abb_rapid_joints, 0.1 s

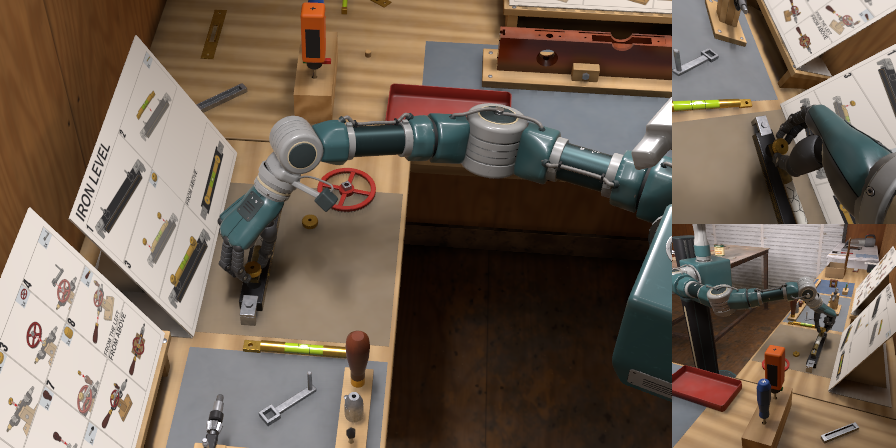R joints 89 3 -73 46 92 -66 -24, 685 133 63, 1 0 -100, 43 90 1, 20, tips 14 30 125, 24 66 125, 6 65 126, -10 41 57, -22 41 52. Torso joints 565. Base. Camera 29 1102 1426, 31 -60 -74, -89 -45 -1
MoveAbsJ [88.6,2.9,-73.3,46.2,91.7,-66.2,-24.4], vmax, fine, tool0;
g_MoveTo 20.4;
Set_thumb [13.8,29.8,124.6];
Set_index [23.9,65.8,125.2];
Set_middle [6.0,64.6,125.7];
Set_ring [-9.8,40.9,57.4];
Set_little [-21.6,41.0,52.4];
Set_torso [565.3];
Set_base [0.0,0.0,0.0];

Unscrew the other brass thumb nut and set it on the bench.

MoveAbsJ [88.8,3.7,-74.5,48.7,89.4,-65.2,-18.1], vmax, fine, tool0;
g_MoveTo 22.0;
Set_thumb [13.8,29.0,124.5];
Set_index [23.9,66.4,125.1];
Set_middle [6.3,65.4,125.6];
Set_ring [-9.6,40.2,57.8];
Set_little [-21.6,41.0,53.5];
Set_base [-0.2,0.1,0.0];
